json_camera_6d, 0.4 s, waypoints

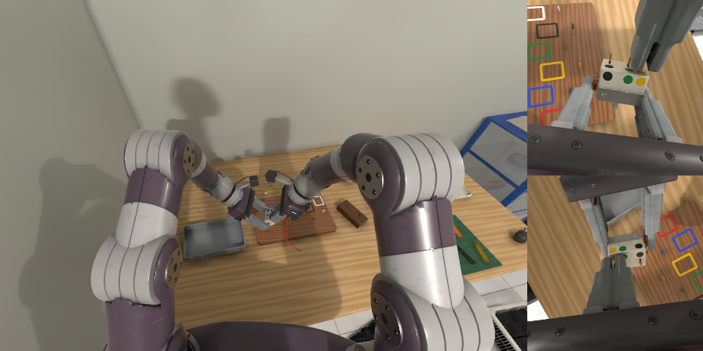R 35 123 702, -44 59 68, 13 -70 70, 4. L 3 136 749, 70 57 44, -14 71 -69, 50. Base. Camera 776, 0 -70 -71
{"right": {"position": [0.035, 0.123, 0.702], "rotation": [-0.888, -0.398, -0.233, 0.133, -0.705, 0.697], "gripper": 0.004}, "left": {"position": [0.003, 0.136, 0.749], "rotation": [0.704, -0.419, -0.574, -0.141, 0.710, -0.690], "gripper": 0.050}, "base": [0.000, 0.000, 0.000]}

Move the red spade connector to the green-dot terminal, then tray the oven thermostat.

{"right": {"position": [0.043, 0.116, 0.697], "rotation": [-0.901, -0.377, -0.215, 0.122, -0.695, 0.709], "gripper": 0.000}, "left": {"position": [0.003, 0.136, 0.749], "rotation": [0.704, -0.418, -0.573, -0.140, 0.710, -0.690], "gripper": 0.040}, "base": [0.000, 0.000, -0.001]}
